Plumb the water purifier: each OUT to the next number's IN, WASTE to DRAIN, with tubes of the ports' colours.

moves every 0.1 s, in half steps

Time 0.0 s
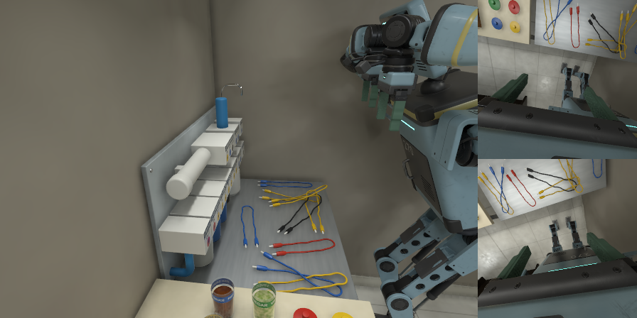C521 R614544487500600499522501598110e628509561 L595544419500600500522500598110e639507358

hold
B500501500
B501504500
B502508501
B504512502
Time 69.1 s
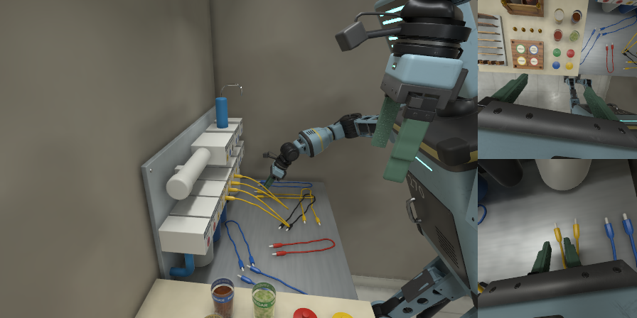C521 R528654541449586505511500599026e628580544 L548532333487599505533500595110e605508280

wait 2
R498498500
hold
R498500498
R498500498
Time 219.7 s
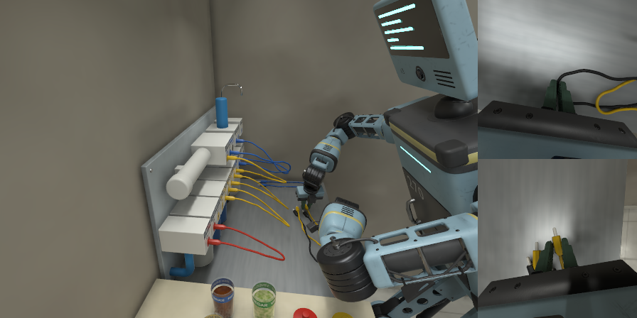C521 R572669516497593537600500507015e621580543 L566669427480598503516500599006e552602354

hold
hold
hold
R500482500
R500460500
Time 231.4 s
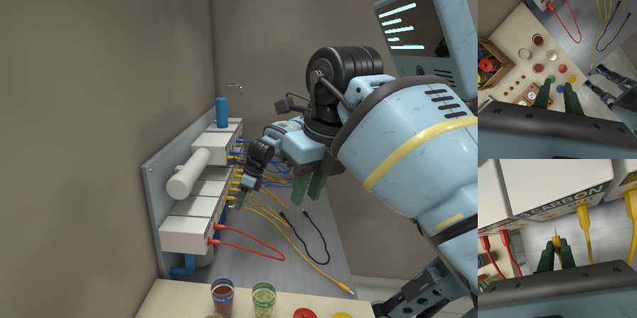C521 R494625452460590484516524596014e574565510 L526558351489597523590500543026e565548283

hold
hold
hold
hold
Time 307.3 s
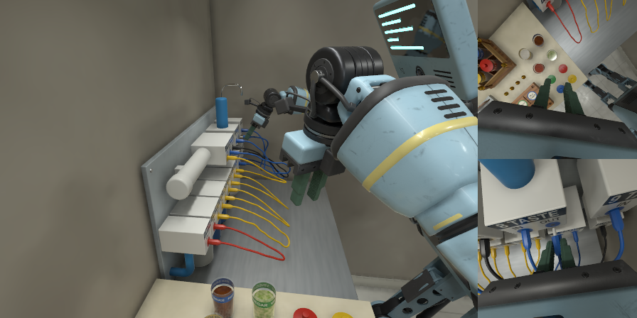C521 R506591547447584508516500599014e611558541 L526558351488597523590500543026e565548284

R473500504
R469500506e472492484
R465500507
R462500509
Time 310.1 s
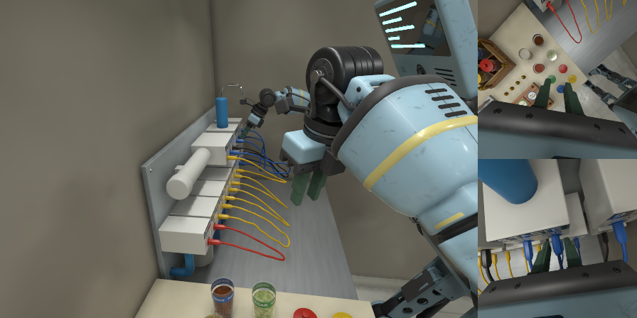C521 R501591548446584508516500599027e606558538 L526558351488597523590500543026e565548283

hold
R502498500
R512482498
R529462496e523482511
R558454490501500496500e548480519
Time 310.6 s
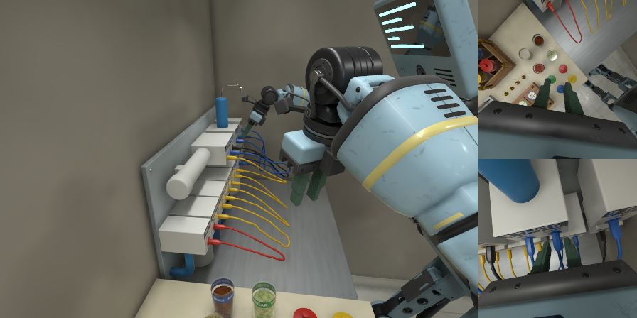C521 R504587548446584508516500599027e609556540 L526558351489597523590500543026e565548283

R589456487499500490500e563484525
R606452483498502488500
R614454482496502483500
R612436482496500483500
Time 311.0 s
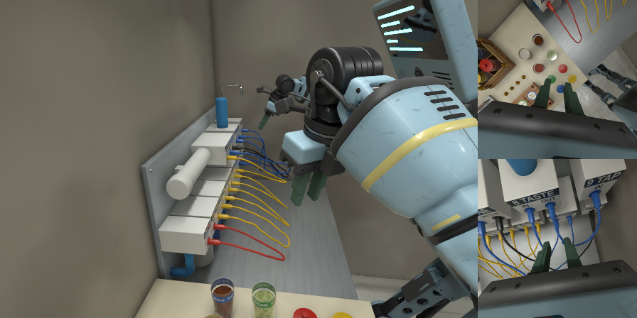C521 R525577544453588508517500599027e624554545 L526558351488597523590500543026e564549284

R604432483497498481500
R581442486498500486500
R554460490497500490500
R527482496
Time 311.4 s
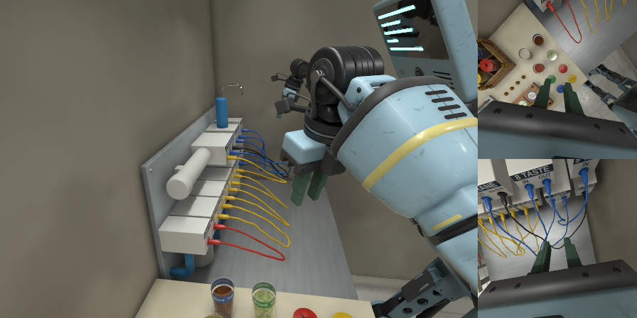C521 R543565541462592506516500599027e631552546 L526558351488597523590500543026e565549284

R508494499
hold
hold
hold
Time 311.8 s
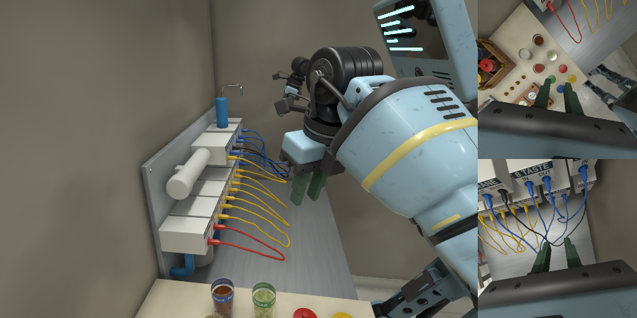C521 R544564541463593506516500599027e631552546 L526558351489597523590500543026e564549284

hold
hold
hold
hold
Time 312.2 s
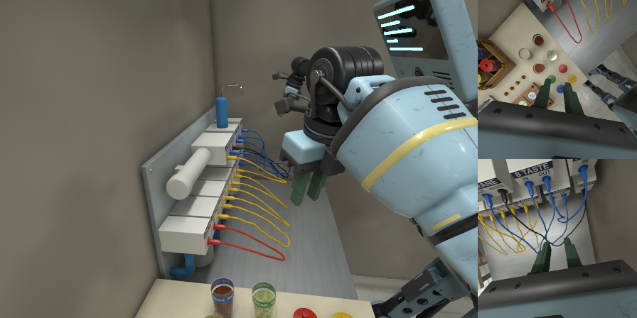C521 R544564541463593506516500599027e631552546 L526558351488597523590500543026e565549284

done
